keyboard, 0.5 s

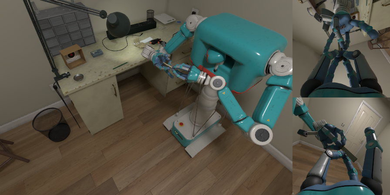R 124 523 644, 52 -15 -84, -79 29 -54, 0, tips 0 1 118, 75 0 122, 0 6 123, -75 0 122. L 147 514 619, -89 -3 45, 17 90 39, 3, tips 0 8 122, 5 0 122, 0 -8 122, -5 0 123. Camera 1540, 0 77 64, 100 -1 0

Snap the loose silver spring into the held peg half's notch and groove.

R> a1 r1 s3 i4 l3 L> x3 thumb 0 0 1 index 0 0 1 middle 0 0 1 ring -1 0 1
